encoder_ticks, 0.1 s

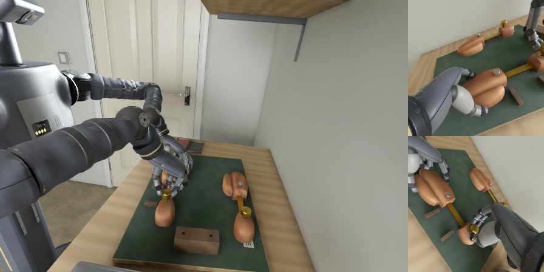R joints 92 40 -90 113 -111 73 -129, 511 -90 93, -11 -9 -99, 90 42 -14, 19, tips 15 29 124, 24 62 125, 6 64 126, -10 43 56, -22 42 51. L joints 77 50 -91 126 41 -65 95, 493 93 32, 2 -33 -94, -100 -5 0, 77, tips 16 -3 125, 24 -96 126, 6 -94 126, -10 -43 56, -22 -42 51. Torso joints 676. Base. Camera 616 -517 461, -3 91 -41, 99 7 8
3096,2502,1025,3333,782,2878,575,19,15,29,124,24,62,125,6,64,126,-10,43,56,-22,42,51,2928,2612,1014,3476,2509,1310,3133,77,16,-3,125,24,-96,126,6,-94,126,-10,-43,56,-22,-42,51,676,0,0,2048

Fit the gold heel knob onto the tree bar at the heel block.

3089,2502,1021,3334,773,2872,577,4,14,38,122,23,58,124,6,58,124,-10,44,56,-22,42,51,2928,2611,1014,3475,2512,1310,3132,62,17,-20,125,24,-90,127,6,-84,125,-10,-43,56,-21,-42,51,676,0,0,2048
